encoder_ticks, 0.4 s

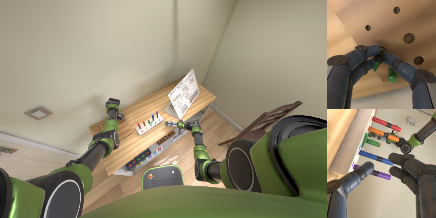R joints 15 -2 71 60 -62 -129, 493 -99 90, 27 96 -1, -42 12 90, 22, tips 0 -20 145, 12 19 147, -12 19 147. L joints 7 31 47 -31 -72 -96, 635 319 45, -2 -16 -99, 13 98 -16, 3, tips 0 11 144, 12 -10 146, -12 -10 146. Torso joints 747. Base. Camera 103 -10 939, 53 -8 -84, -15 -99 0
2217,2029,2855,2728,1347,584,22,0,-20,145,12,19,147,-12,19,147,2124,2400,2582,1691,1227,957,3,0,11,144,12,-10,146,-12,-10,146,747,0,0,2048

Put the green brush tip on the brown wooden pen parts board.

2217,2028,2855,2729,1347,585,22,0,-20,145,12,19,147,-12,19,147,2121,2416,2537,1680,1244,974,0,0,0,139,12,-2,143,-12,1,142,747,0,0,2048
